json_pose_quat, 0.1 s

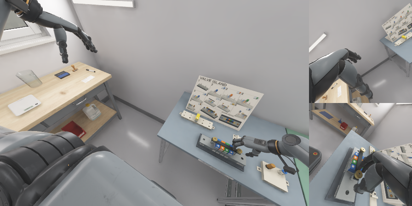R 540 -280 106, 0 0 -100, 22 98 0, 45, tips 12 11 123, 26 72 125, 6 73 125, -13 40 67. L 331 507 552, 0 0 -100, -100 0 0, 96, tips 17 13 122, 29 -106 123, 6 -107 125, -18 -107 121. Base. Camera 121 39 720, 58 35 -74, 51 -86 0
{"right": {"position": [0.540, -0.280, 0.106], "rotation": [0.000, 0.108, 0.994, 0.001], "gripper": 0.045, "thumb": [0.012, 0.011, 0.123], "index": [0.026, 0.072, 0.125], "middle": [0.006, 0.073, 0.125], "ring": [-0.013, 0.040, 0.067]}, "left": {"position": [0.331, 0.507, 0.552], "rotation": [0.000, 0.707, -0.707, -0.001], "gripper": 0.096, "thumb": [0.017, 0.013, 0.122], "index": [0.029, -0.106, 0.123], "middle": [0.006, -0.107, 0.125], "ring": [-0.018, -0.107, 0.121]}, "base": [0.000, 0.000, 0.000]}

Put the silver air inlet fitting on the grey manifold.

{"right": {"position": [0.539, -0.278, 0.107], "rotation": [0.002, 0.108, 0.994, 0.000], "gripper": 0.035, "thumb": [0.016, 0.021, 0.123], "middle": [0.006, 0.073, 0.124]}, "left": {"position": [0.329, 0.510, 0.553], "rotation": [0.000, 0.707, -0.707, 0.000]}, "base": [0.000, 0.000, 0.002]}
